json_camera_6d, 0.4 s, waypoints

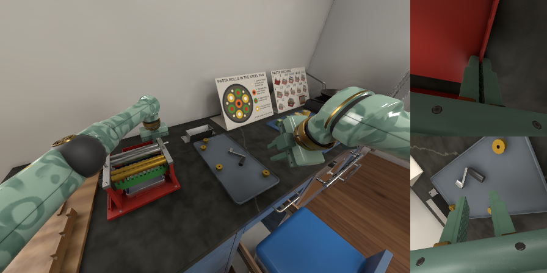R 204 45 405, -13 36 92, 8 93 -36, 26. L -221 58 645, 0 83 56, 87 -28 41, 2. Base. Head -1 34. Camera 1349, 0 -82 -57
{"right": {"position": [0.204, 0.045, 0.405], "rotation": [0.988, -0.033, 0.148, 0.084, 0.931, -0.356], "gripper": 0.026}, "left": {"position": [-0.221, 0.058, 0.645], "rotation": [-0.494, -0.488, 0.719, 0.869, -0.277, 0.409], "gripper": 0.002}, "base": [0.000, 0.000, 0.000], "head": [-0.011, 0.600]}

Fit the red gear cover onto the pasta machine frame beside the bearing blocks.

{"right": {"position": [0.204, 0.045, 0.405], "rotation": [0.988, -0.033, 0.148, 0.084, 0.931, -0.356], "gripper": 0.026}, "left": {"position": [-0.221, 0.050, 0.638], "rotation": [-0.494, -0.490, 0.719, 0.870, -0.277, 0.408], "gripper": 0.000}, "base": [0.000, 0.000, 0.000], "head": [-0.011, 0.600]}
